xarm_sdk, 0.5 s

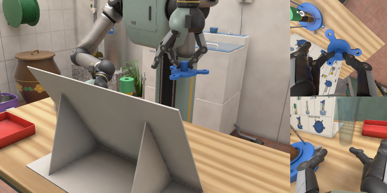R 528 168 53, 75 56 -35, 60 -80 1, 59, tips 0 -40 145, 23 102 130, 0 36 146, -23 102 129. L 396 493 259, -1 0 -100, -68 73 1, 15, tips 0 17 144, 23 -77 145, 0 -15 146, -23 -81 144. Camera 969 977 438, -62 -70 -35, -75 66 2
right.set_servo_cartesian([528.0, 167.8, 53.4, 178.6, -69.6, 38.4])
right.set_gripper_position(396)
right.move_thumb(0.0, -39.9, 144.5)
right.move_index(23.0, 102.0, 129.8)
right.move_middle(0.0, 36.5, 146.3)
right.move_ring(-23.0, 102.5, 129.3)
left.set_servo_cartesian([396.5, 492.6, 258.6, 179.6, -0.5, -137.3])
left.set_gripper_position(103)
left.move_thumb(0.0, 17.5, 143.8)
left.move_index(23.0, -77.5, 144.8)
left.move_middle(0.0, -15.5, 146.4)
left.move_ring(-23.0, -80.6, 144.5)

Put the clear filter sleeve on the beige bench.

right.set_servo_cartesian([490.9, 183.1, 86.7, 179.4, -69.8, 59.0])
right.set_gripper_position(384)
right.move_thumb(0.0, -38.2, 145.3)
right.move_index(23.0, 102.6, 129.2)
right.move_middle(0.0, 36.9, 146.7)
right.move_ring(-23.0, 103.4, 128.3)
left.set_servo_cartesian([396.6, 492.6, 258.9, 179.6, -0.5, -137.3])
left.set_gripper_position(5)
left.move_thumb(0.0, -1.6, 135.1)
left.move_index(23.0, -77.6, 144.7)
left.move_middle(0.0, 13.1, 132.7)
left.move_ring(-23.0, -80.5, 144.5)
